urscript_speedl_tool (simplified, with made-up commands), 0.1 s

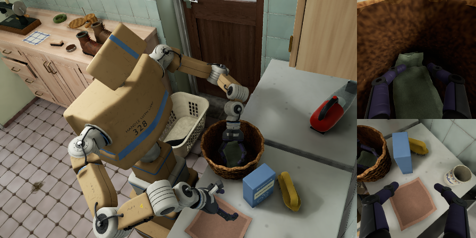R 0 927 419, 57 79 23, 37 0 -93, 78, tips 0 -48 146, 0 47 147. L 43 1089 685, -14 72 -68, -98 0 20, 46, tips 0 32 146, 0 -31 146. Camera 1139, -14 74 66, 98 18 0

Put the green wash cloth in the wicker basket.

right: speedl(in_tool([0.000, 0.000, 0.000, 0.00, 0.00, 0.00]), a=5)
right: rq_move(97)
right: set_thumb([0.000, 0.000, 0.000])
right: set_index([0.000, 0.000, 0.000])
left: speedl(in_tool([0.036, -0.008, -0.159, 0.00, 0.00, 0.00]), a=5)
left: rq_move(163)
left: set_thumb([0.000, 0.000, 0.000])
left: set_index([0.000, 0.000, 0.000])
